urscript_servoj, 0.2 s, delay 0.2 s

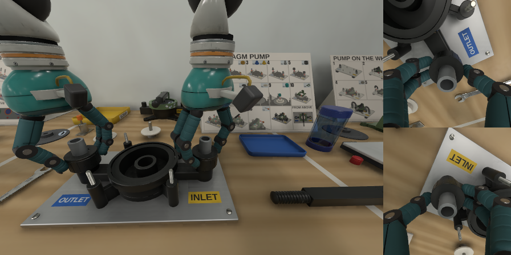R joints 114 39 -104 105 -77 61 141, 403 -26 68, 1 1 -100, -53 85 0, 43, tips 0 -30 145, 12 29 146, -12 29 146. L joints 91 70 -86 119 -89 74 -143, 397 208 65, 0 -1 -100, -86 51 0, 43, tips 0 31 146, 12 -30 146, -12 -30 146. Torso joints 478. Base. Head 0 25. Camera 200 0 214, 91 0 -42, 0 -100 0
servoj([1.9897, 0.6756, -1.8221, 1.8370, -1.3476, 1.0575, 2.4680]) # right
rq_move(169) # right
set_thumb([0.000, -0.030, 0.145]) # right
set_index([0.012, 0.029, 0.146]) # right
set_middle([-0.012, 0.029, 0.146]) # right
servoj([1.5921, 1.2257, -1.5060, 2.0742, -1.5463, 1.2869, -2.4962]) # left
rq_move(167) # left
set_thumb([0.000, 0.031, 0.146]) # left
set_index([0.012, -0.030, 0.146]) # left
set_middle([-0.012, -0.030, 0.146]) # left
set_torso([0.478])
set_base([0.000, 0.000, 0.0000])
set_head([-0.0004, 0.4380])

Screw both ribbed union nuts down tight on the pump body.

servoj([1.9996, 0.6716, -1.8343, 1.8337, -1.3342, 1.0496, 2.6708]) # right
rq_move(152) # right
set_thumb([0.000, -0.035, 0.146]) # right
set_index([0.012, 0.034, 0.146]) # right
set_middle([-0.012, 0.034, 0.147]) # right
servoj([1.5855, 1.2240, -1.4971, 2.0727, -1.5474, 1.2930, -2.7080]) # left
rq_move(152) # left
set_thumb([0.000, 0.035, 0.146]) # left
set_index([0.012, -0.035, 0.147]) # left
set_middle([-0.012, -0.034, 0.146]) # left
set_base([0.000, 0.000, 0.0001])
set_head([0.0016, 0.4372])
